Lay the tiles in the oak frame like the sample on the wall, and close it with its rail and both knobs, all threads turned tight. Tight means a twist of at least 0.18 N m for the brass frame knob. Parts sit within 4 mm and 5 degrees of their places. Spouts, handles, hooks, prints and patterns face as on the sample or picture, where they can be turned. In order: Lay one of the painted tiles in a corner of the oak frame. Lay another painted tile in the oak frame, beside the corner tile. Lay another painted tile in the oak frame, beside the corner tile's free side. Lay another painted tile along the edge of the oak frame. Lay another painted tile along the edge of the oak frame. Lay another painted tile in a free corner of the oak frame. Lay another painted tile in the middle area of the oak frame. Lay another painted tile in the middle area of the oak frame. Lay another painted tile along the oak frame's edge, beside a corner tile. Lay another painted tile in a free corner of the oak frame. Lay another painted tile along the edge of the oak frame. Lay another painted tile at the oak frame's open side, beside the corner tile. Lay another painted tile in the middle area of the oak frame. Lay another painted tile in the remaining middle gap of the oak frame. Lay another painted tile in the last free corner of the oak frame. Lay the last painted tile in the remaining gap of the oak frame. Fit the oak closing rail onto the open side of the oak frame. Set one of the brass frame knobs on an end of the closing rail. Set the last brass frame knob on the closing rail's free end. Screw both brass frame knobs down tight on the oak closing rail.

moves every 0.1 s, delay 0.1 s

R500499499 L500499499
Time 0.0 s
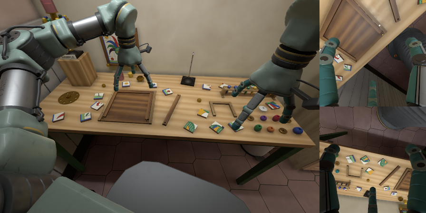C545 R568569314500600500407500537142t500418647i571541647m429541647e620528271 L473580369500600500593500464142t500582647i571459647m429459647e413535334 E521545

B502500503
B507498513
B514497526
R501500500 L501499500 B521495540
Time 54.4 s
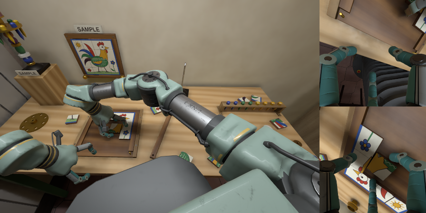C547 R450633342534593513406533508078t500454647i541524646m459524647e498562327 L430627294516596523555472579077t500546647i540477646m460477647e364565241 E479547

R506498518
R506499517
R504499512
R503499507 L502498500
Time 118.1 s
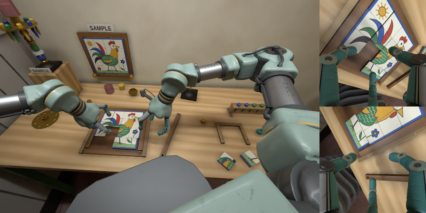C547 R499614327464592484579539548077t500454647i541523646m460523647e590550336 L443620333520595524523472593077t500546647i540477647m459476647e380545274 E479547

R575500472495481499500 L536511478493481498500
R575501472496487499500 L527511483495486498500
R574502472498492499500 L519509487497490499500
R574505472 L511504492498495499500
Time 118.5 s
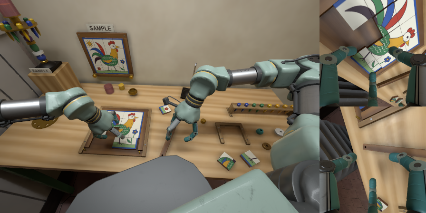C547 R525615317468591474569541559077t500454647i541523646m460523647e612550321 L453624327517596521504478598077t500546647i540477647m459476647e385548279 E479547

R573508472
R572512472 L501499498
R571516473
R568521474
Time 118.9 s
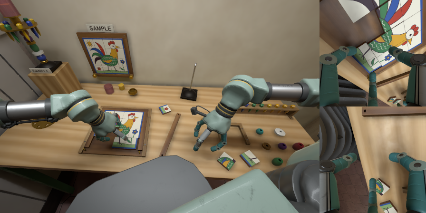C547 R550619308469591474569541560077t500454647i541523646m460523647e631553295 L454625326517596520502479598077t500546647i540477647m459476647e385549280 E479547

R564524476e528508427
R552522479e518505443
R539517484e511504458
R522510491e504501480 L499499499
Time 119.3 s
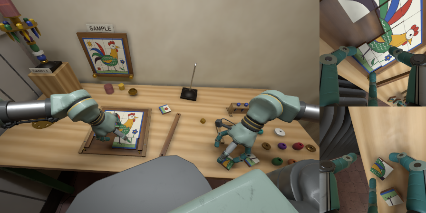C547 R569627301469591473569541560077t500454647i541523646m460523647e639555273 L454625326517596520502479598077t500546647i540477647m459476647e385549280 E479547

R510504496e502500492
Re500501500
hold
hold
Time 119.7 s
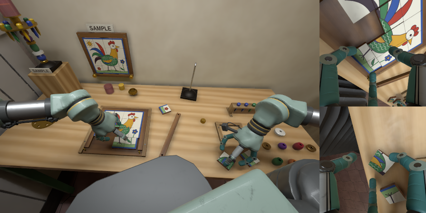C547 R572628300469591473569541560077t500454647i541523646m460523647e640555270 L454625326517596520502479598077t500546647i540477647m459476647e385549280 E479547

hold
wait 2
R498499499 L498499499
hold
hold
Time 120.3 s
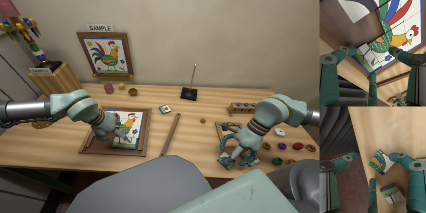C547 R571628300469591473569541560077t500454647i541523646m460523647e640556271 L454624326517596520502479598077t500546647i540477647m459476647e385549280 E479547

hold
L499499499
R499499499
hold
R498502498 L499503499
R496508496 L499512499e503506503
R495514495 L499520498
